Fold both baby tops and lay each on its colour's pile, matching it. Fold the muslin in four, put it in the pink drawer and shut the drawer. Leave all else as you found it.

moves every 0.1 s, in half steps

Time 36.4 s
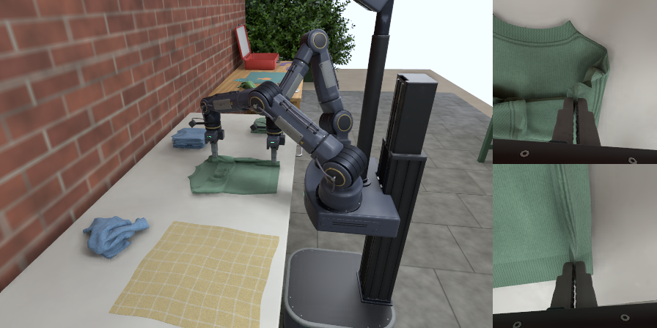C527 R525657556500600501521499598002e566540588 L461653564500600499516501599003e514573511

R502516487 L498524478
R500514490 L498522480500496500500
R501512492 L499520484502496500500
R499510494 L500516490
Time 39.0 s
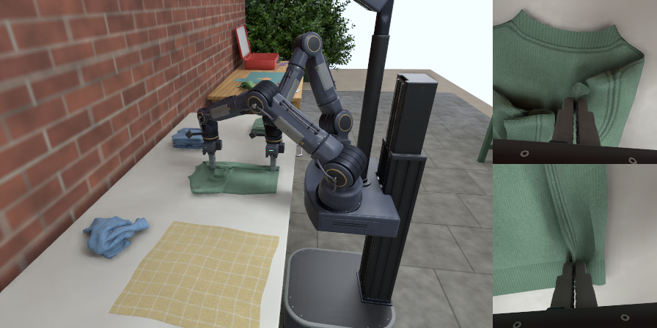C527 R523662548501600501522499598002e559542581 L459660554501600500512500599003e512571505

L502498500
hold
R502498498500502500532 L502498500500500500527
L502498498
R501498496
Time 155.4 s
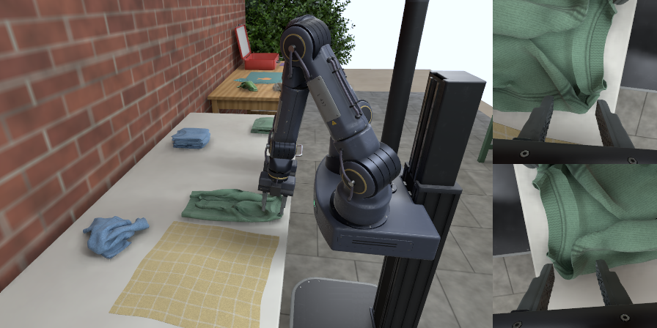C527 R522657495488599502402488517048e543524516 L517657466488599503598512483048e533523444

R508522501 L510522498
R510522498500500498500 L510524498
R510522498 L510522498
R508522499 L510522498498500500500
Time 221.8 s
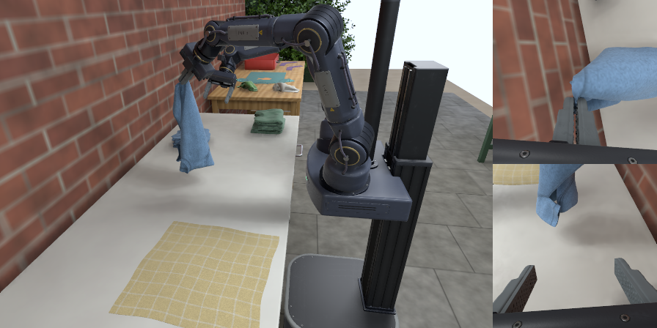C527 R464595586468569435406485531090e559537615 L444561521440567544554575461002e542517447

R527506489 L541516489500532500500
R527508491500496498500 L541516489500534498500
R527506491500496498500 L541516489500534498500
R527506489497496496500 L539516489500532500500
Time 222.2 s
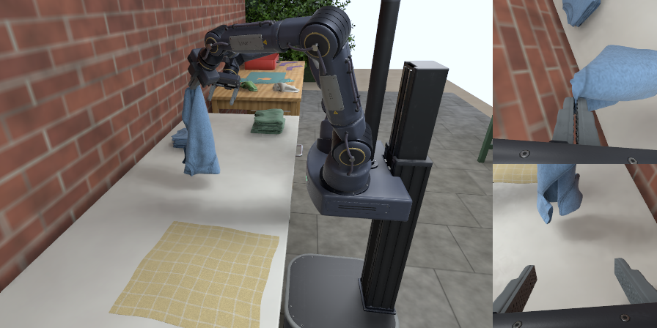C527 R469597585471569434405487529090e561535615 L452565519452567557543574449002e544518440

R528506487 L539516489500532500500
R527506489496498499500 L539516489500532500500
R529506489495498497500 L538516487500534500500
R528506487495496497500 L539516489502534500500
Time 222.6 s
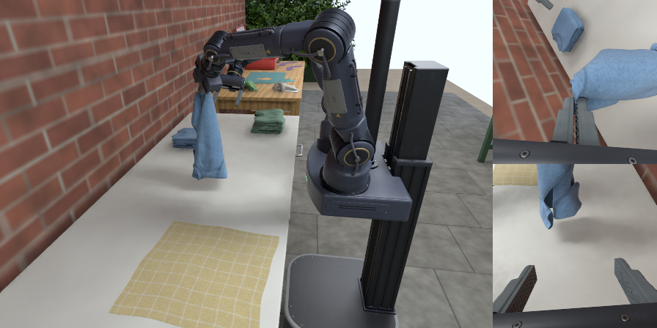C527 R474599582474568432404490527090e564534616 L460568517466567566530574440002e545520435

R528506485496496499500 L539514489502534500500
R528508485496496499500 L536514488500532500500
R528506485496496499500 L536514488500532500500
R528506485496498499500 L537516490500534500500
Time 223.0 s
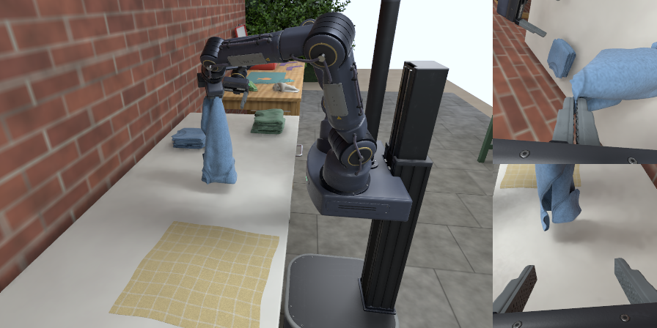C527 R480600579476566429403492525090e567533616 L468571515483567573515575435002e544521431

R526506485496498499500 L533514490500530500500
R524504488496498499500 L527510491500526500500
R519504491498498498500 L521508490500518500500
R513502494498498498500 L515504493500514500500
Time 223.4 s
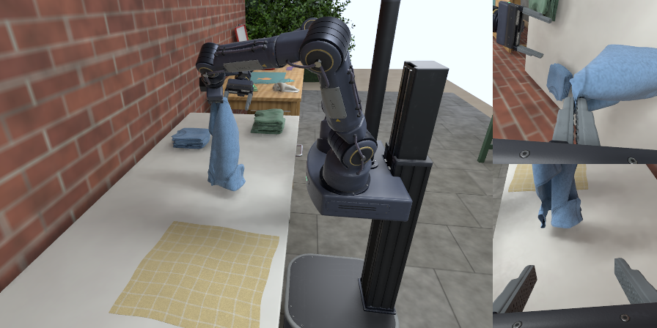C527 R484602577478564427403494524090e569532616 L473574513497566575503575434002e542523429

R507500495
L504500499
hold
hold
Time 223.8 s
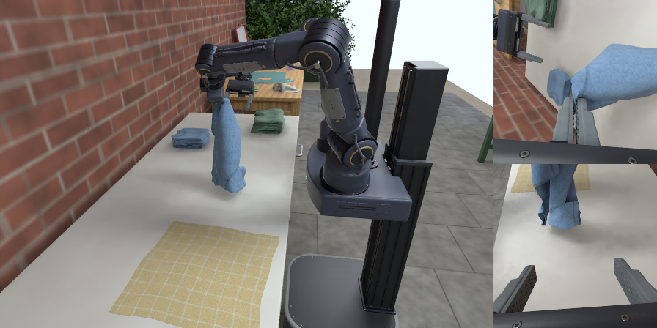C527 R485602577479564426403494523090e569532616 L474575513500567575501575433002e541523429

hold
hold
R502498502 L502498500
L502496502
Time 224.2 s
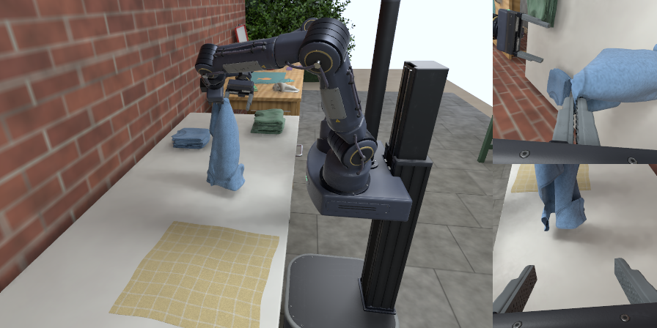C527 R485602577479564426403494523090e569532616 L474575513500567575501575433002e541523429

hold
hold
R502500500
hold
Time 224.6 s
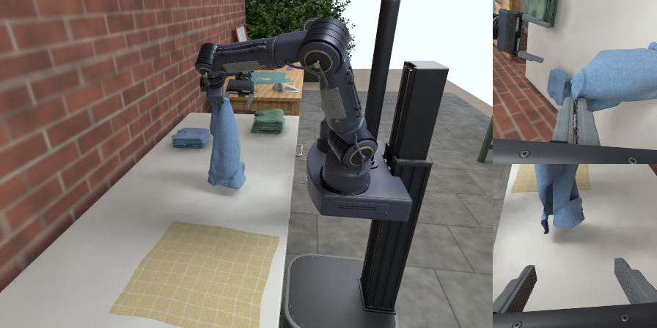C527 R485602577479564426403494523090e569532616 L474574514500567575501575433002e541523429

hold
hold
hold
hold
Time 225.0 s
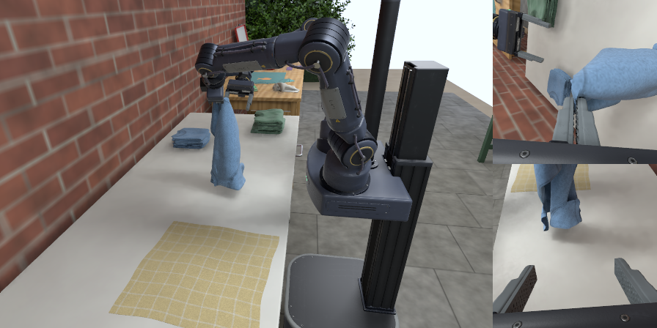C527 R485602577479564426403494523090e569533616 L474574514500567575501575433002e541523429

hold
hold
hold
hold
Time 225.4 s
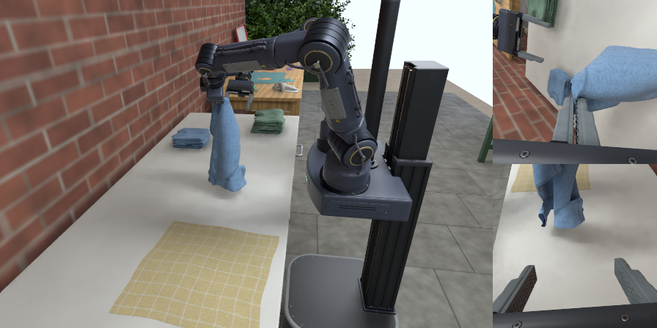C527 R485602577479564426403494523090e569533616 L474574514500567575501575433002e541523429

hold
hold
hold
hold
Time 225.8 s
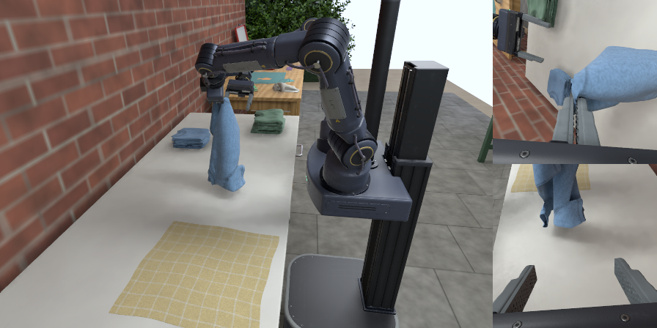C527 R485602577479564426403494523090e569533616 L474574514500567575501575433002e541523429

hold
hold
hold
hold
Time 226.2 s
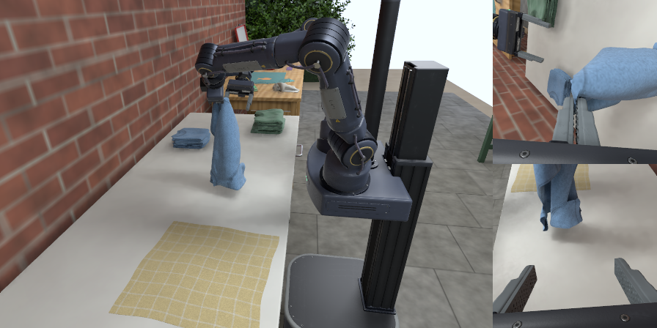C527 R485602577479564426403494523090e569533616 L474574514500567575501575433002e541523429

hold
hold
hold
hold
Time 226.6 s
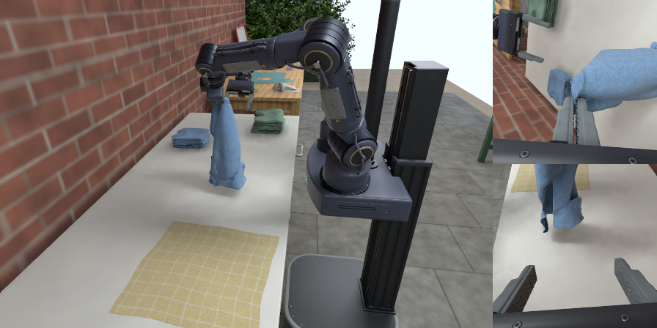C527 R485602577479564426403494523090e569533616 L474574514500567575501575433002e541523429

hold
hold
hold
hold
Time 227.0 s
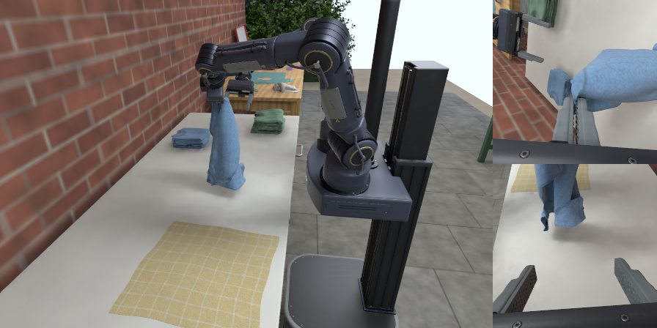C527 R485602577479564426403494523090e569533616 L474574514500567575501575433002e541523429

hold
hold
hold
hold
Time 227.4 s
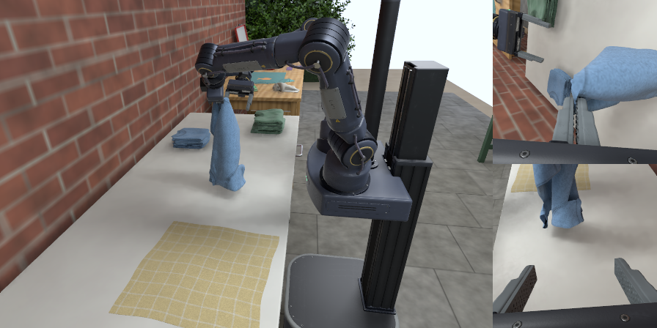C527 R485602577479564426403494523090e569533616 L474574514500567575501575433002e541523429

hold
hold
hold
hold
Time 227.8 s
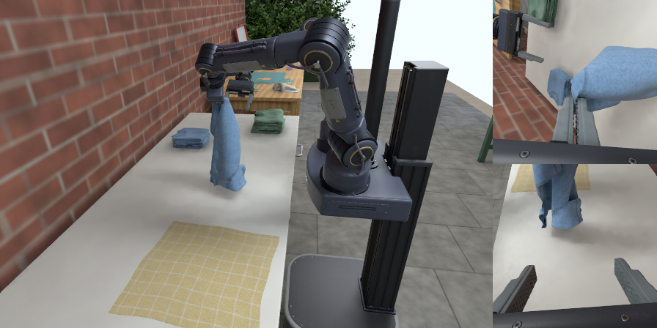C527 R485602577479564426403494523090e569533616 L474574514500567575501575433002e541523429

hold
hold
hold
hold
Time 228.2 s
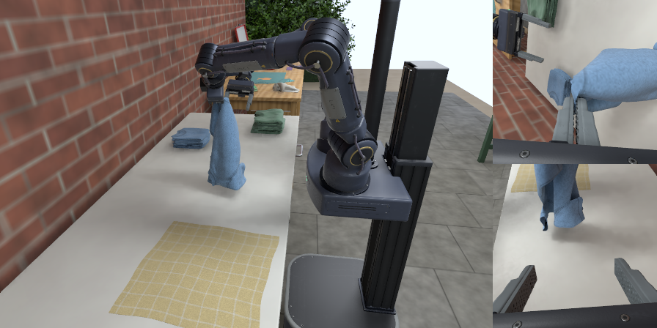C527 R485602577479564426403494523090e569533616 L474574514500567575501575433002e541523429

hold
hold
hold
hold
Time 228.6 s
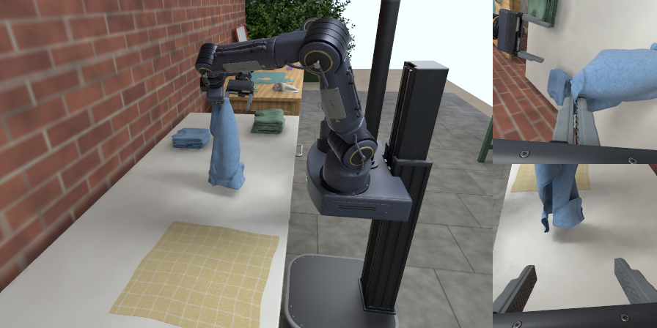C527 R485602577479564426403494523090e569533616 L474574514500567575501575433002e541523429

hold
hold
hold
hold
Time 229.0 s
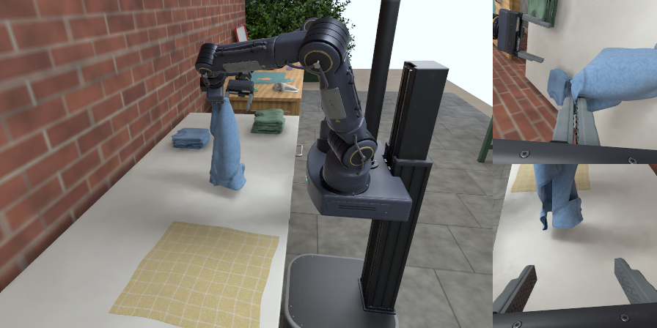C527 R485602577479564426403494523090e569533616 L474574514500567575501575433002e541523429

hold
hold
hold
hold
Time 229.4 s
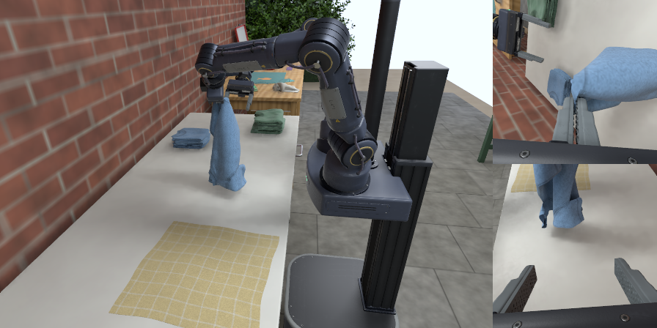C527 R485602577479564426403494523090e569533616 L474574514500567575501575433002e541523429

hold
hold
hold
hold
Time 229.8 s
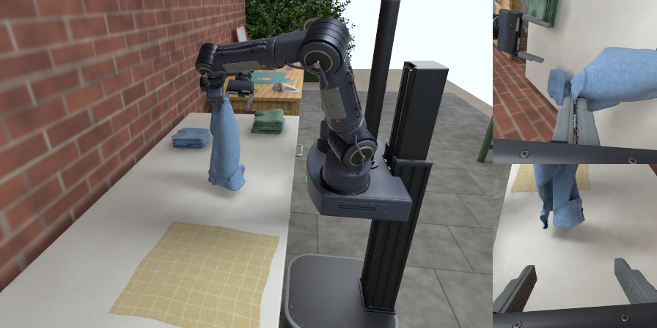C527 R485602577479564426403494523090e569533616 L474574514500567575501575433002e541523429

hold
hold
hold
hold
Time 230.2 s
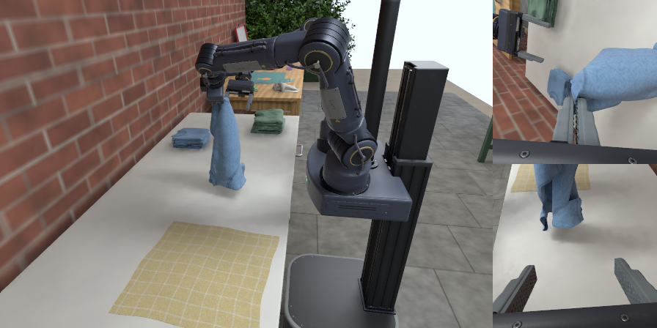C527 R485602577479564426403494523090e569533616 L474574514500567575501575433002e541523429

hold
hold
hold
hold
R497496507502500500460 L506500511
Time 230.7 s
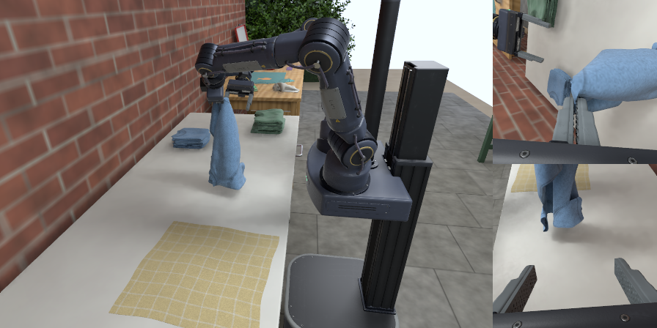C527 R485602577479564426403494523090e569533616 L474574514500567575501575433002e541523429

R493496517504500499500 L511502527498500500500
R484496527504500499500 L513506542
R481494534506502501500 L517508550498502498500
R478494536506502501500 L517510554498502498500
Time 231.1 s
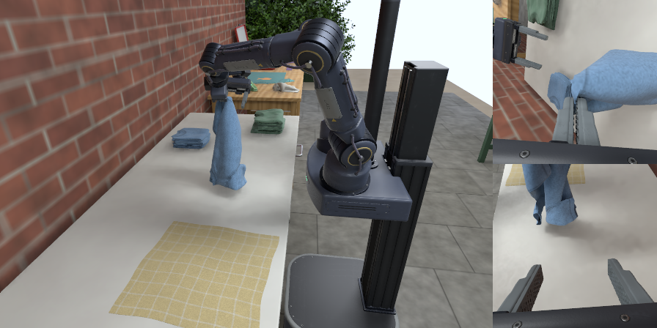C527 R481601583478567429403493524067e567534616 L477576523501568573501573432002e538524432

R477492534506502499500 L519512552
R476492535508500499500 L519516552498500498500
R475490533508500501500 L519516550498500498500
R474492535509498503500 L521516551498502500500
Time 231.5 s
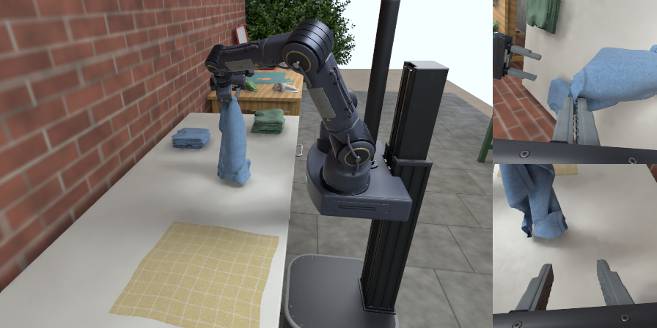C527 R475600591478570432403493524050e563536617 L480580535502569572502572431002e534524436

R473490533509498503500 L521518549
R475490531509496503500 L521522549498502500500
R475490531509494505500 L520526545498504502500
R472490527511494506500 L517532538498504502500
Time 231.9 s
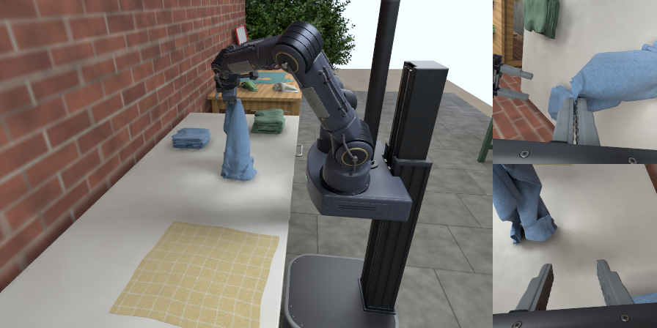C527 R469598598479574436403489519050e558540618 L484585545503570571499571430002e529526441

R472490523513492506500 L515538526498504502500
R475494508515490506500 L509546505496504503500
R479496497515488506500 L502550486496502503500
R484498489515488506500 L495550470496502503500
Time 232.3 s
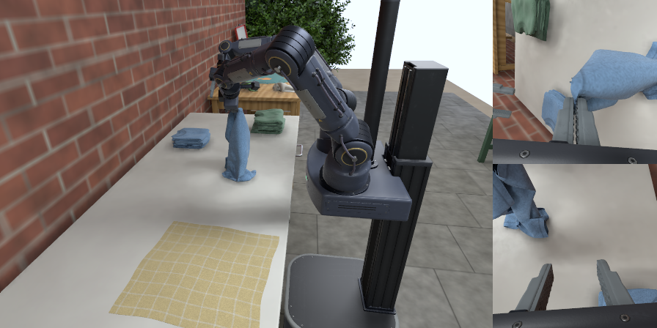C527 R464597600480579442402484511050e552542616 L485594547503572570497570428002e525528443

R487498486513490506500 L496550464496502503500
R489498486513492506500 L496548462496502503500
R489498484513490506500 L496546464496502503500
R489500482511490506500 L496546462494502503500
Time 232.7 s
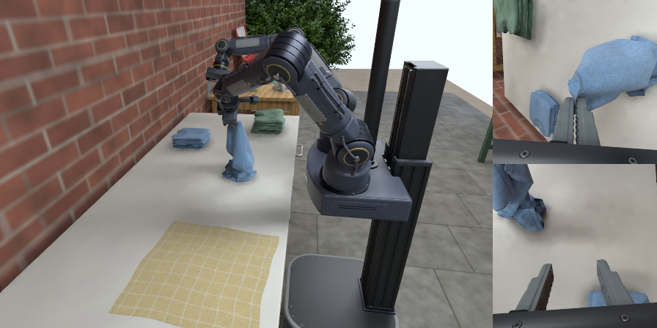C527 R461597597481584449402478501050e550541614 L484606538503574568494568427002e523530440

R488500480511490506500 L496546462494502503500
R488502476511490506500 L495544460494502503500
R487502470513490506500 L493544459494500503500e485524474
R488506468511490504500 L495542460494500503500e482530469
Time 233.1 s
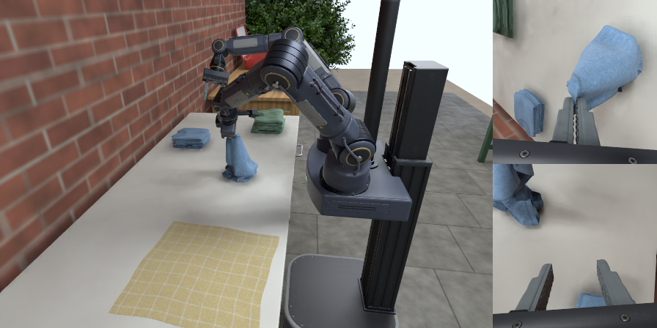C527 R458598593481587454403475493050e548540611 L482614531502576565493565424002e521534436

R488506466511490506500 L495542458494502503500e484530468
R488508464511490506500 L495540458e487528470
R487508462511490506500 L495540456496502501500e489530469
R487508458511490504500 L493538457494502503500e491528469
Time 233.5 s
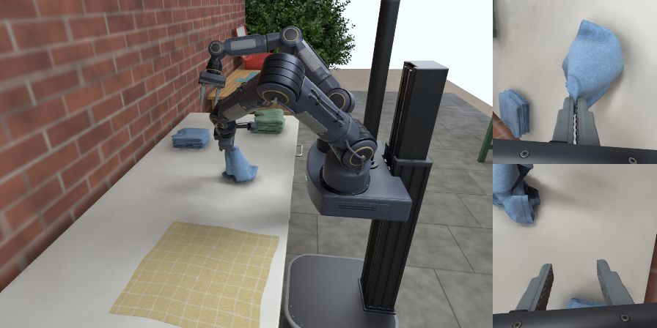C527 R455600584481590461406472482050e545539607 L481625521502578562491562422002e518540429

R486510456511490504500 L494540454494500503500e493526473
R486510456511488506500 L494538454494500503500e495528470
R488510453511488506500 L494538452494502501500e495528470
R488510451513486506500 L492534453494502501500e498522476
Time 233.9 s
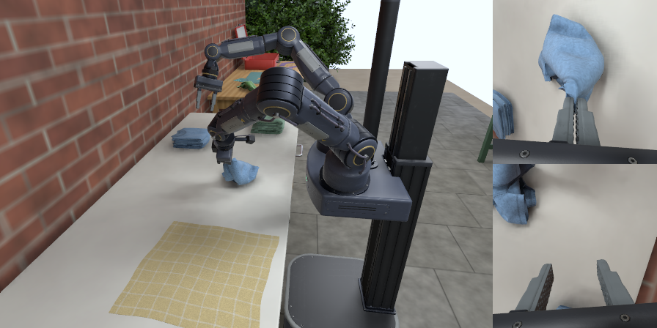C527 R452602574480592467409470472050e541539603 L479633511501581559489559420002e518546422

R487512449513482504500 L492534453494502503500e498522476
R487512449513482504500 L494532454492502503500e499526472
R487512447513482504500 L495530456492502503500
R487512445513482504500 L495530456
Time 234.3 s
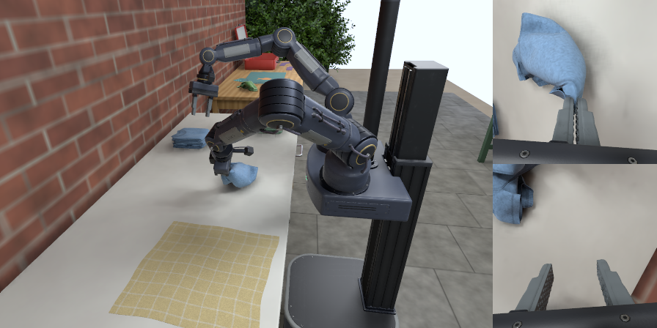C527 R449606563482595473414472457050e536539597 L477640502501583555487555417002e518550416

R487514445513484502500 L493528457494500503500e503526473
R487512447511484504500 L494526454494502501500
R489512447511484504500 L495524456494502501500e505526473
R491512449513484504500 L495524456494502503500e506526475
